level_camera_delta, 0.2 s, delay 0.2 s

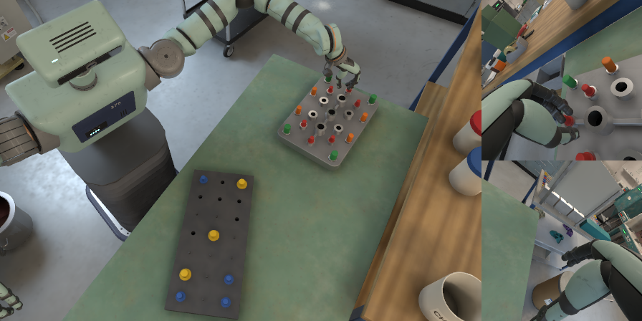R -374 572 115, 0 100 0, 51 0 -86, 81, tips 13 -10 103, 18 89 104, 3 90 105. L 343 817 770, 0 100 0, -100 0 -7, 15, tips 13 -25 105, 21 -53 106, 5 -52 105. Base. Camera 908, 1 86 51, 100 -1 0

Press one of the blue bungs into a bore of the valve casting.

R500500500500500500500t500500500 L416498442500523501502t500501500i499499500m500499501 B500500500
